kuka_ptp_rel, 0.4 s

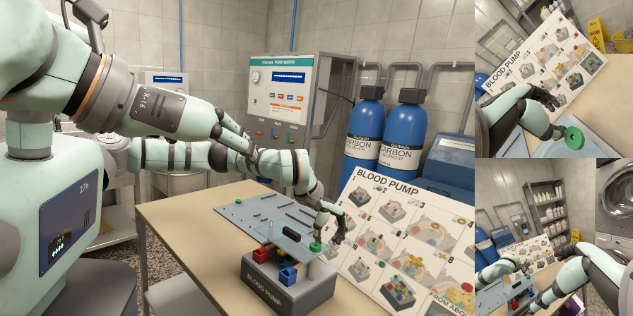R joints 79 98 -15 134 -102 78 -89, 373 -154 438, 22 80 -56, 96 -29 -4, 81, tips 13 -10 103, 18 89 104, 3 90 105. L joints 87 38 -58 84 84 -112 118, 626 93 165, 4 -8 -100, -93 -38 -1, 33, tips 8 -16 104, 20 -61 105, 6 -62 105. Torso joints 227. Base. Camera 402 -474 516, 1 96 -28, 100 0 5

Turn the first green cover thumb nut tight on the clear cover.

R: PTP_REL {A1 1.17, A2 -0.54, A3 -0.49, A4 0.25, A5 -0.57, A6 0.89, A7 0.36}
L: PTP_REL {A1 4.72, A2 -4.37, A3 -4.90, A4 -2.01, A5 10.50, A6 -14.04, A7 18.49}
L: GRIP(30.4)
L: SET_thumb({thumb_x 1.4, thumb_y -1.2, thumb_z -0.2})
